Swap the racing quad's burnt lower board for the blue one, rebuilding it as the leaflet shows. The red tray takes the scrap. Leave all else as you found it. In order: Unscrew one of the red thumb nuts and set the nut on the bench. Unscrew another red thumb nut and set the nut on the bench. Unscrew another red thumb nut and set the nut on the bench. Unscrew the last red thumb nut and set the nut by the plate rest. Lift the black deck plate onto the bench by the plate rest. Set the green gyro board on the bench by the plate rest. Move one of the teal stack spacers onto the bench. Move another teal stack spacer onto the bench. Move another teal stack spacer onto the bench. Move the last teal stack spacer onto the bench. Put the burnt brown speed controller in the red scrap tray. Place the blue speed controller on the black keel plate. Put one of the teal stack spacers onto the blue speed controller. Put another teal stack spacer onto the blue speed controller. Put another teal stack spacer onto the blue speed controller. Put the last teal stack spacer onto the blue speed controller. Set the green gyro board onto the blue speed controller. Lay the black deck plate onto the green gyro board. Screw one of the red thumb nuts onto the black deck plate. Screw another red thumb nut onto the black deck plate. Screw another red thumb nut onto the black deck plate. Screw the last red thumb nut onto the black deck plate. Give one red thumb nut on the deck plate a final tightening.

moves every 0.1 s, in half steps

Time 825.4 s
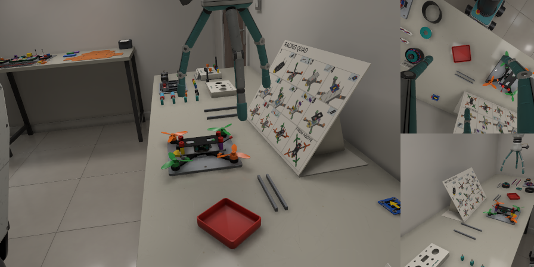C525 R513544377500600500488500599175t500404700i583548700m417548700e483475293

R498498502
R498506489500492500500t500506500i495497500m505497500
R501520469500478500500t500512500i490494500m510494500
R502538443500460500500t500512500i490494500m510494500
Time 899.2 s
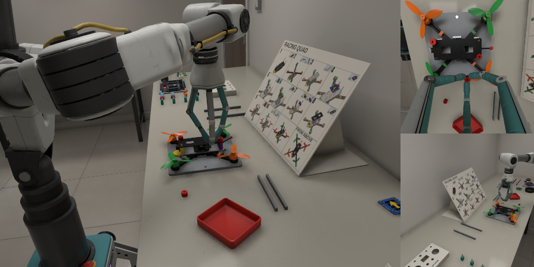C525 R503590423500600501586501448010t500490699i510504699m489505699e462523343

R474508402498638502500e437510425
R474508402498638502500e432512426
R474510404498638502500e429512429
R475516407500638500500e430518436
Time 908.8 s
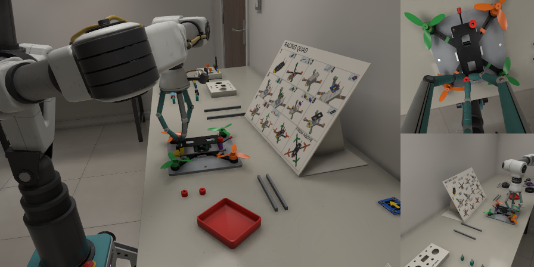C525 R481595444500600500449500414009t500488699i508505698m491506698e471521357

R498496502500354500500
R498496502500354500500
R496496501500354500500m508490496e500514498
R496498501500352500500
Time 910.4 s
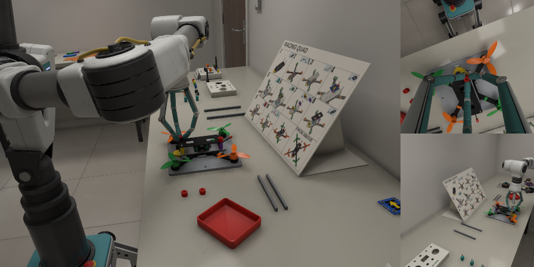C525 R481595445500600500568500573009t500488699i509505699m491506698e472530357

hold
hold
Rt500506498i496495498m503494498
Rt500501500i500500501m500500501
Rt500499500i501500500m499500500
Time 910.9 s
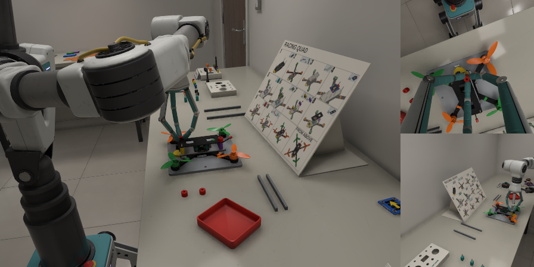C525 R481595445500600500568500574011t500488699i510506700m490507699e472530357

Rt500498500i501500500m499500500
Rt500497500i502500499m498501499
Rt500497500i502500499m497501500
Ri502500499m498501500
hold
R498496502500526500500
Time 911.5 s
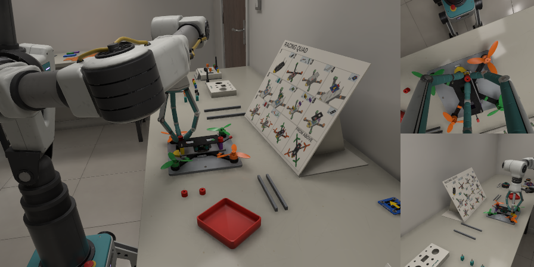C525 R481595444500600500568500573018t500484699i513507699m487508699e472530357

R498496502500574500500i501501500m499500500
R498498502500618500500i502501501e497490497
R498498502500642500500t500499500m498501501
R498498502500648500500
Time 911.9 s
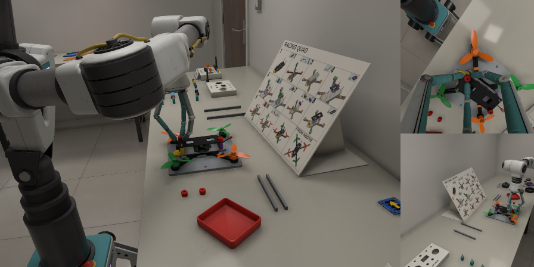C525 R481595444500600500599500516021t500483699i515508699m486508699e472528357

R498498502500650498500i500501500
R500498502500650498500e495486495
R498498502500652498500
R498498502500652500500
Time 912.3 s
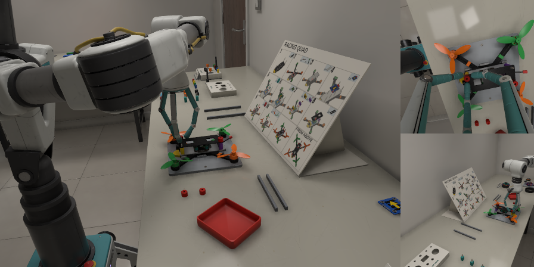C525 R481595444500600500575500433022t500483699i515509699m485509700e471526357

R498498502500652500500e495490493
R498498502500650500500
R498498502500650500500e495484497
R497496503500650498500
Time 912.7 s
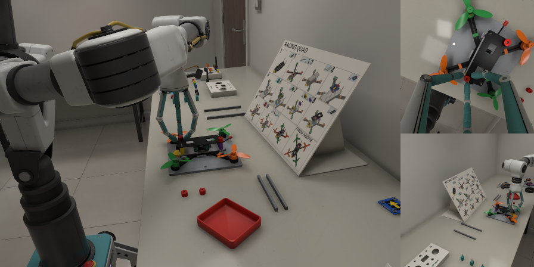C525 R481595444499600500496500400022t500483699i515509699m485509700e471524357

R498498502500652498500
R498498502500652500500e495484497
R498498502500652500500
R500496502500652500500
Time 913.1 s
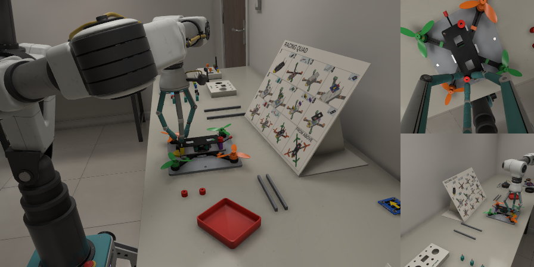C525 R481595444500600500419500441022t500483699i515509699m485509700e470520357

R498498502500650500500
R498498502500650500500e494482499
R498498502500650500500
R497498503500652500500
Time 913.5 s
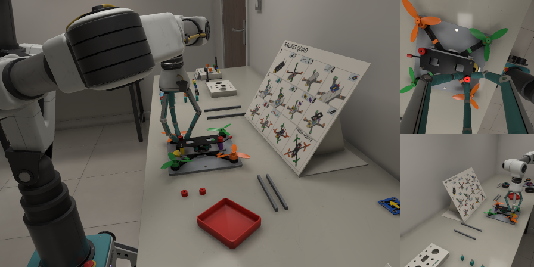C525 R481595444500600500403500525022t500483699i515509699m485509700e469517357

R498498502498652500500
R498498502498652500500e494478501
R498498502500652500500
R498496502500624498500
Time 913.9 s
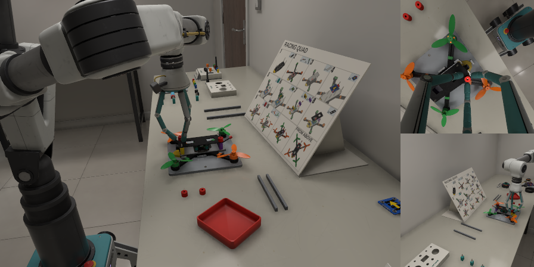C525 R481595444500600500459500591022t500483699i515509699m485509700e469513357

R498498502500576500500
R500498502500534500500
hold
hold
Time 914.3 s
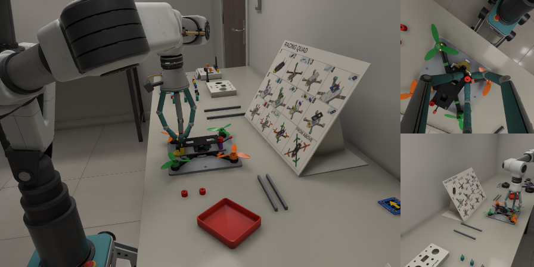C525 R481595444500600500481500598022t500483699i515509699m485509700e468512357

hold
R498498502t500502500i498498500m503498500
Rt500504500i496497500m505497500
Rt500504500
Rt500504500i496498500m505497500
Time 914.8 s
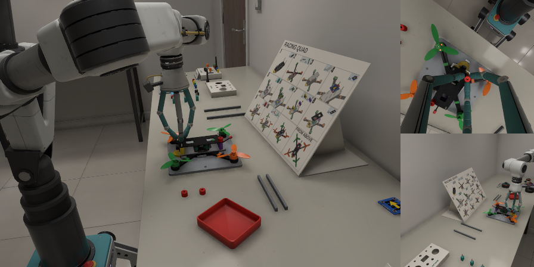C525 R481595444500600500481500598013t500487699i512506700m489507700e468512357

Rt500504500i499500500m501499500
Rt500504500
Rt500502499i495497498m506497498
Rt500505497i489494496m512493495
R498498502500492500500t500508497i487492495m514492494
R498498502500450500500i488494495
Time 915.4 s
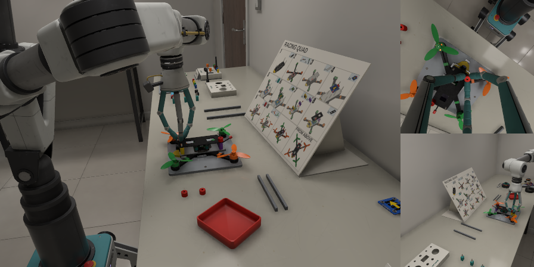C525 R481595444500600500480500598010t500489699i510505699m490506700e468512357

R498498502500402500500e502512498
R498498502498368500500m513493495
R498498502498354500500i489494496
R498498502500350500500
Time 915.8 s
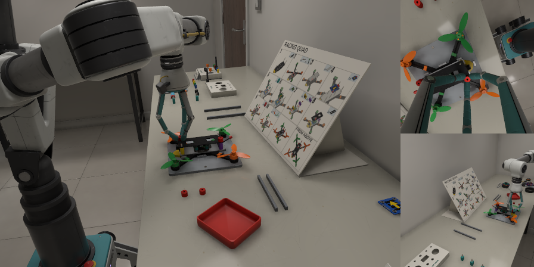C525 R481595444500600500425500566010t500489699i510506699m490505700e469515357

R498498502500348500500
R498498502500348500500e503524495
R498498502500348500500
R498498502500350500500
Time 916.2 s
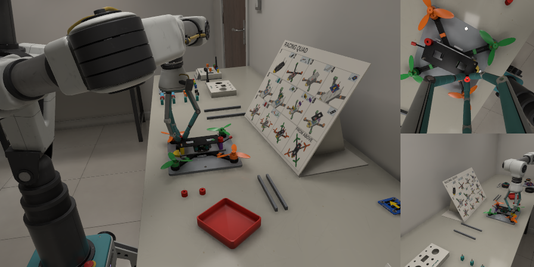C525 R481595444500600500402500482010t500489699i510505699m490505700e470519357

R498498502500350500500e503520497
R498498502500350500500
R498498502498348500500
R498498502500348500500e501520494
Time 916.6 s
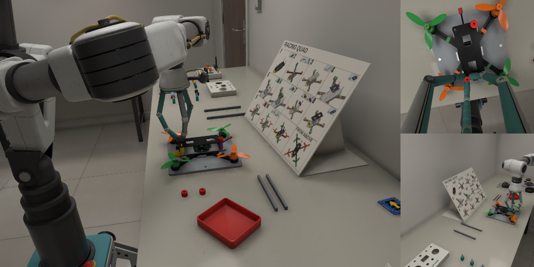C525 R481595444500600500451500413010t500489699i510505699m490505700e471522357

R498498502500348500500t500508497i490495496m514495495
R498498502500348500500
R498498502500348500500e501516496
R498496502500350500500
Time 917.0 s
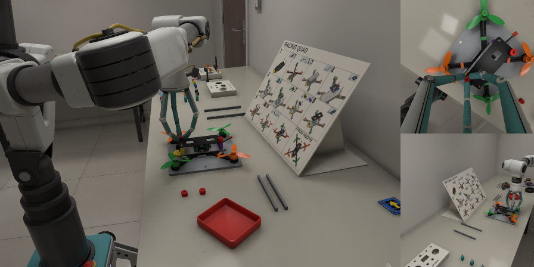C525 R481595445500600500538500407010t500489699i510505699m490506700e471525357

R498496500500350500500
R498498500500350500500
R498498500500348500500e500514498
R498498502500348500500
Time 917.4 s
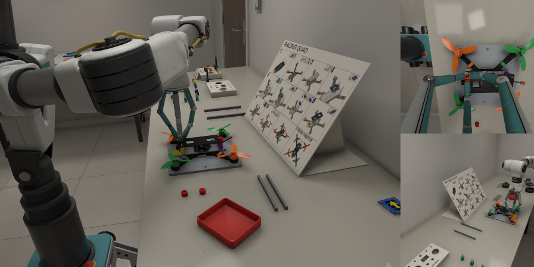C525 R481595444500600500596500471010t500489699i510505699m491506700e472528357

R498498502498348500500
R498498502500348500500
R498496502500356500500e500512498
R498498502500398500500i488495496m513493495
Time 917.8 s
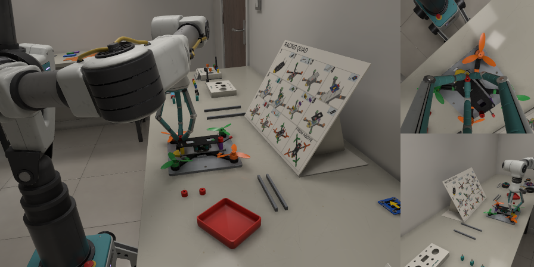C525 R481595444500600500583500555010t500489699i510505699m491506700e472530357

hold
hold
R498498502500496500500
hold
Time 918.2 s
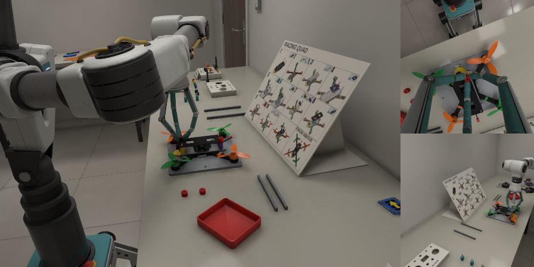C525 R481595444500600500568500573010t500489699i510506699m490506700e472530357

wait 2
Rt500504499i494497498m507497498
Rt500501500i500500501m500500501
Rt500499500i501500500m499500500
R500498502t500498500i501501500m499501500
R500498502t500498500i502501499m499501499
Rt500497500m498501500
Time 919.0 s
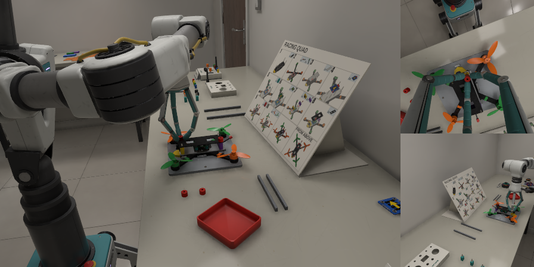C525 R481595444500600500568500573016t500486699i513507699m488507700e472530357

Ri502501500m497501500
Rt500498500i502501500m497502500
Rt500498500
Rm499501499
R498498502500526500500
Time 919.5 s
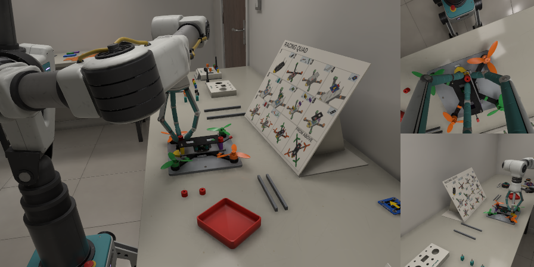C525 R481595444500600500568500573021t500483699i515508699m485509700e472530357

R498498502500574500500
R498498502500618500500e496488499
R498498502500642500500
R498498502500648500500
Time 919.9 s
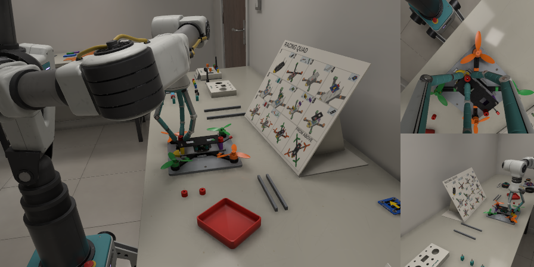C525 R481595444500600500596500527021t500483699i515508699m485509699e472528357

R498498502500650500500
R498498502500650500500e496486499
R498498502498652500500
R498498502498652500500
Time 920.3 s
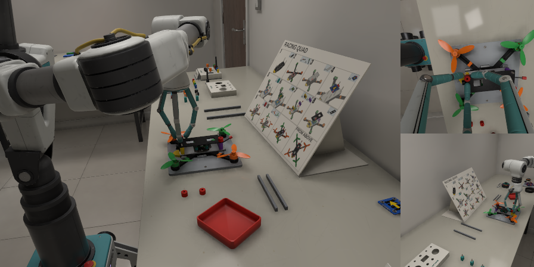C525 R481595444499600500582500442021t500483699i515508699m485509699e471526357

R498496502500652498500
R498498502500650498500e495488495
R498498502500650498500
R498498502500652500500
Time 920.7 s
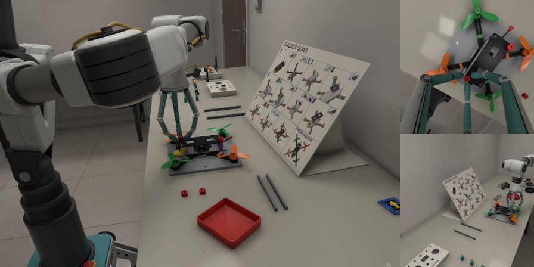C525 R481595444500600500507500400021t500483699i515508699m485509699e471523357

R498498502500652500500e495484497
R498498502500652500500
R498496502500650500500
R497498503500650498500e494482499
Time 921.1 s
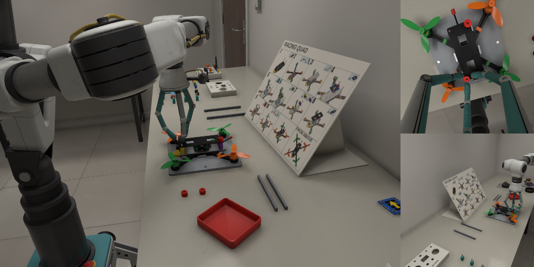C525 R481595444500600500426500432021t500483699i515508699m485509699e470521357

R498498502500650500500
R498498502500652500500
R498498502500652500500e494482499
R500498502500652500500
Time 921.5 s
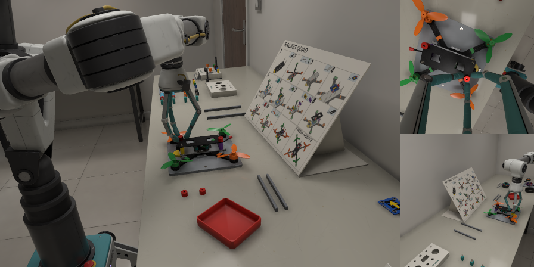C525 R481595444500600500401500515021t500483699i515508699m485509699e469517357

R498498502498650500500
R498496502500650500500
R498498502500652500500e493478503
R498498502500626500500
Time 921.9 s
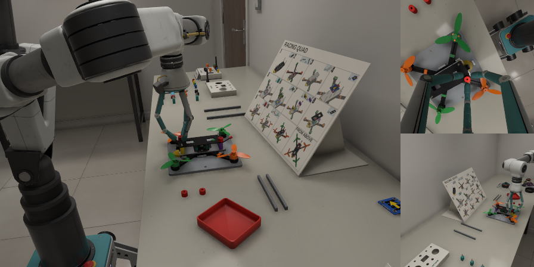C525 R481595444500600500449500586021t500483699i515508699m485509699e469514357

R498498502500578500500
hold
hold
hold
